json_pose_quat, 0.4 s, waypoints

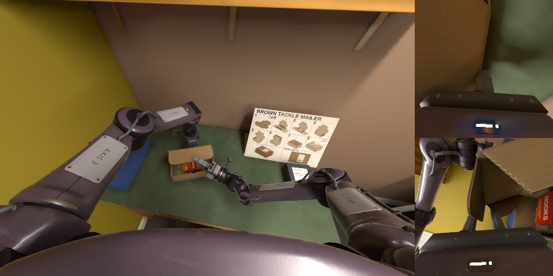R 448 70 188, 42 88 21, 31 8 -95, 31. L 592 108 72, -7 -1 -100, 95 29 -7, 0. Base. Head 2 52. Camera 132 2 759, 61 2 -79, 4 -100 0
{"right": {"position": [0.448, 0.070, 0.188], "rotation": [0.731, -0.627, 0.062, -0.262], "gripper": 0.031}, "left": {"position": [0.592, 0.108, 0.072], "rotation": [0.025, -0.594, -0.803, 0.026], "gripper": 0.000}, "base": [0.000, 0.000, 0.000], "head": [0.036, 0.906]}

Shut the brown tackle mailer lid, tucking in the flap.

{"right": {"position": [0.451, 0.071, 0.175], "rotation": [0.700, -0.675, 0.145, -0.183], "gripper": 0.030}, "left": {"position": [0.590, 0.108, 0.072], "rotation": [0.019, -0.595, -0.803, 0.021]}, "head": [0.037, 0.906]}
